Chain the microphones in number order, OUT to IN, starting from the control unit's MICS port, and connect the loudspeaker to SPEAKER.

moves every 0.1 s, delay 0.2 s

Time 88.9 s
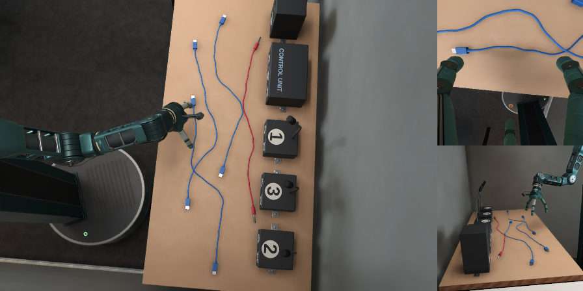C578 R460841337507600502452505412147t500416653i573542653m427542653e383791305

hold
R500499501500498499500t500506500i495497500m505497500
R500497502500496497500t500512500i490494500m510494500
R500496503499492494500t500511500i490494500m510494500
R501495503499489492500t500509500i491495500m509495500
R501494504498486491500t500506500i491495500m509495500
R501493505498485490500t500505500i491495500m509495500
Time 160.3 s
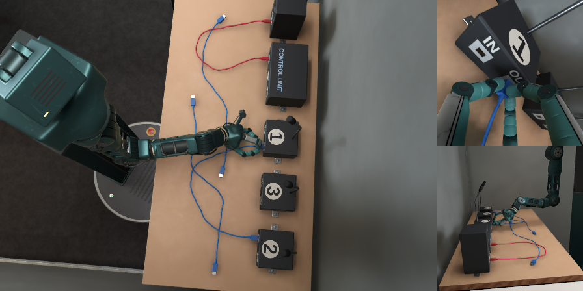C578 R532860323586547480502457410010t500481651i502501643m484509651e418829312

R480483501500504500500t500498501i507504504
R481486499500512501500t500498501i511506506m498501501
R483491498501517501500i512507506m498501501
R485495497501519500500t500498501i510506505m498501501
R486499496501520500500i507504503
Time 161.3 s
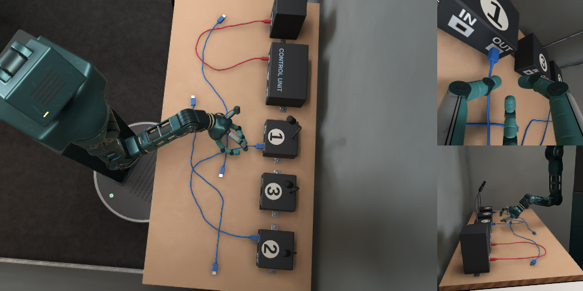C578 R515854320568549446464458417031t500476652i520512652m479512652e410828308

R486503494501520501500
R486504495501520501500
R487504495501520501500
R486505494501520501500
R487505494501520501500
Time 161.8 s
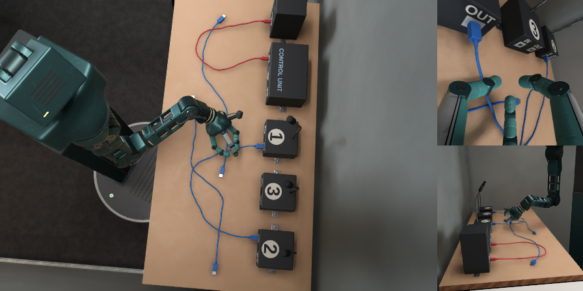C578 R508856317545551426438459434031t500476652i521512652m479512652e416829311

R487505494501519502500
R488505494501519501500
R490506494500518501500
R494507494500515501500
R498508495501512501500
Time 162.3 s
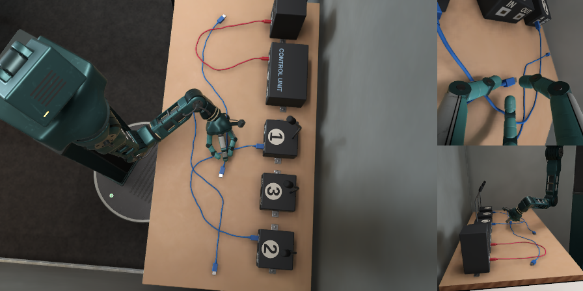C578 R500859313516552416419459458032t500476652i521512652m479512652e422828315

R500506496501508501500
R500503498500503500500
hold
hold
hold
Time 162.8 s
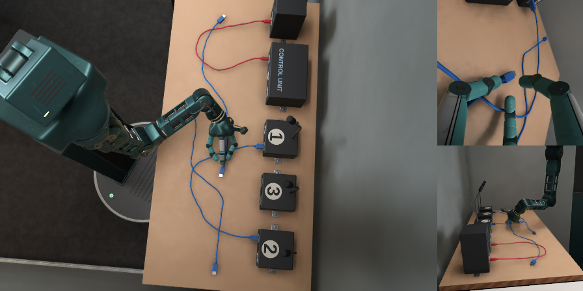C578 R499862311503553415414458471032t500476652i521512652m479512652e427828318

hold
hold
R500501500
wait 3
R501501489
R502503479
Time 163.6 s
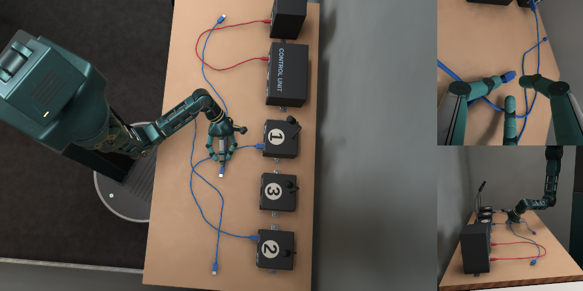C578 R498862311504553415414458470032t500476652i521512652m479512652e427828318

R502507477
R502511482t500503500i499499500m502499500
R500512489t500508500i494496500m507496500
R499510495t500511500i491495500m509495500
R500506499t500505500i491495500m505497500
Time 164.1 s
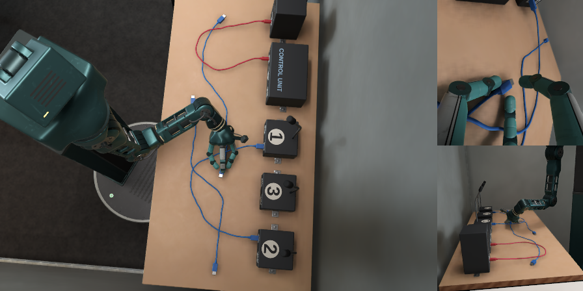C578 R499865303503553415414458470031t500476652i521512652m480512652e424828315

Rt500499500i496498500m499500500
Rt500507497i495497497m508495496
Rt500518491i483490488m522488487
R500502500t500527485i473484479m532481477
Rt500528483i476486480m533481474
